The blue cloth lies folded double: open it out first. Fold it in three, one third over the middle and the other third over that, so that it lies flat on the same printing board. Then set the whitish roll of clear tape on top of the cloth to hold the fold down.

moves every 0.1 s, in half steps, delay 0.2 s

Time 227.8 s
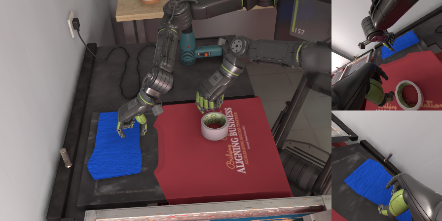C541 R453720471496600499401496488031t515515624i516579625m506544575r490540567l478539560e496655549 L517702478501600500593499537019t515477624i515430625m506456574r490460566l479461559e597631437

L493516506499506502500t500502500m500500501r500500501
L499502502r500500501l500500501
Lt500502500
Li499500500
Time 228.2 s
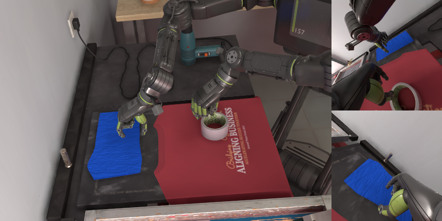C541 R453720471496600499401496488031t515515624i516579625m506544575r490540567l478539560e496655549 L514708479500600500595500530021t515478624i516428626m506456574r490460566l479461560e595642438

hold
hold
L504496500
hold
L504496500
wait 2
R502500501
R500512500
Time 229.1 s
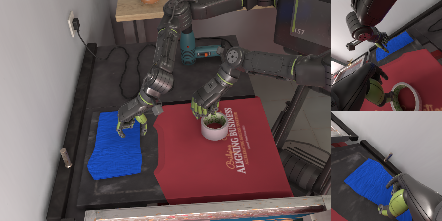C541 R454720471496600499401496488031t515515624i516579625m506544575r490540567l478539560e496655549 L514708479500600500595500530022t515479624i515428626m506456574r490460566l478461560e596642438

R497526501499500502500
R497532501
R498528499
R500516500
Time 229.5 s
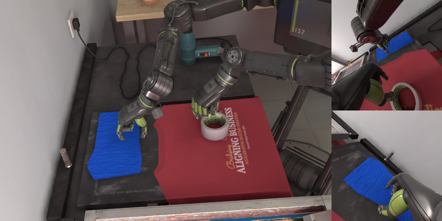C541 R452725471496600499401496488031t515515624i516579625m506544575r490540567l478539560e497658548 L514708479500600500595500530022t515479624i515428626m506456574r490460566l478461560e596642438

R502506501
R504502500
R504502500
R502502501
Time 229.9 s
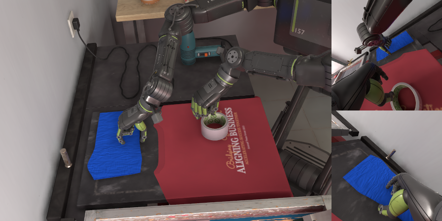C541 R452728470496600499401495488031t515515624i516579625m506544575r490540567l478539560e497660547 L514708479500600500595500530022t515479624i515428626m506456574r490460566l478461560e596642438

R502502501
Ri499500500
hold
hold
R502500501
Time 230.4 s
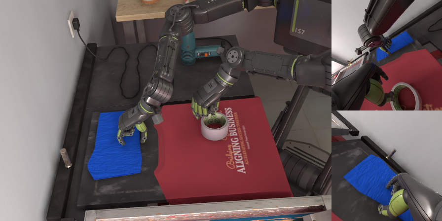C541 R452729470495600499401495488031t515515624i515579625m506544575r490540567l478539560e497660547 L514708479500600500595500530022t515479624i515428626m506456574r490460566l478461560e596642438

R502502501
Ri500501501
R503502503
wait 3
R502504501502500501500
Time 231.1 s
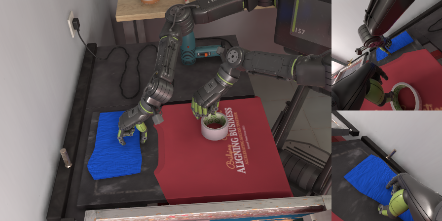C541 R452729470495600499401495488031t515515624i515579626m506544575r490540567l478539560e497660547 L514708479500600500595500530022t515479624i515428626m506456574r490460566l478461560e596642438

Ri500502500
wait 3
R503502503500500500500i500503500
R503502503499500502500
hold
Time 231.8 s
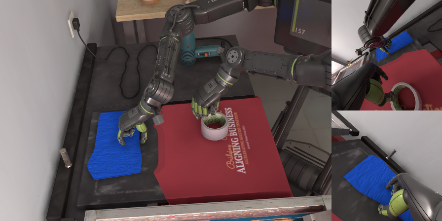C541 R452729470494600499401494487031t515515624i515578626m506544575r490540567l478539560e498660547 L514708479500600500595500530022t515479624i515428626m506456574r490460566l478461560e596642438

hold
R502504501i500503500
Rt500499500
hold
Ri500503500
hold
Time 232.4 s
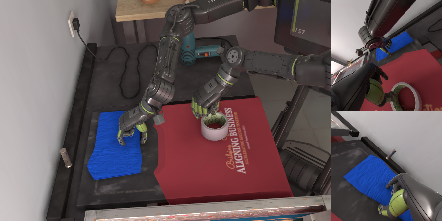C541 R452729470493600499401493488032t515514624i515579625m506544575r490540567l478539560e498660547 L514708479500600500595500530022t515479624i515428626m506456574r490460566l478461560e596642438

Rt500503500i500498500r500500499
Rt500508499i500493499m500500498r500500498l501500498
R504502502t501513499i501488499m500500497r500500497l501500497
Rt501515498i502485498m500500497r500500497
R505502503t501511498i502485498m500500497r500500497l501500497
Rt500506499i501490499m500500497r500500497
R506504501t500505500i500491499m500500497r500500497l501500498
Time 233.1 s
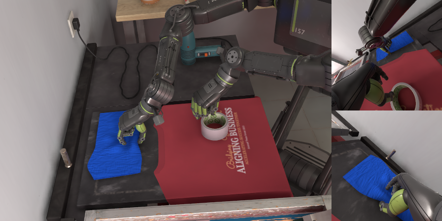C541 R452729470493600499401493488018t516525623i515573625m506544572r490540564l479539557e497660547 L514708479500600500595500530022t515479624i515428626m506456574r490460566l478461560e596642438

Rt500502500i500494499m500500497r500500497l500500498
Rt500507499i501489498m500500497l500500498
Ri501489498m500500497r500501497l500500498
Rt500508498i501488497m500500497l500501498
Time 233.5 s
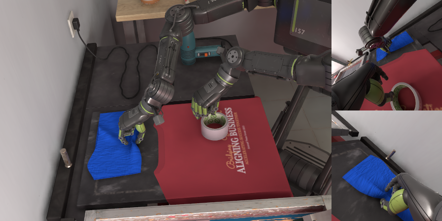C541 R452729470493600499401492488010t516530623i516567624m506544568r490540560l479539554e497660547 L514708479500600500595500530022t515479624i515428626m506456574r490460566l478461560e596642437

Rt500508498i501488497m500500497
Rm500501498r500501499
Ri501491498l500501499
Rt500504499m500501499r499501499
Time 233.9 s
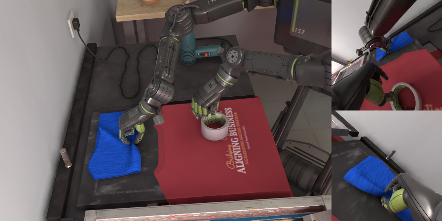C541 R452729470493600499401492488001t516536622i516561623m506544564r490541558l479540552e497660547 L514708479500600500595500530022t515479624i515428626m506456574r490460566l478461560e596642438

Rt500505499i501490498r499501499l500501499
hold
Rt500505499r500501499
Rt500506499i502489497r500501499
hold
Rt500506498i502488496
Rt500507498r500501500
Ri502487496
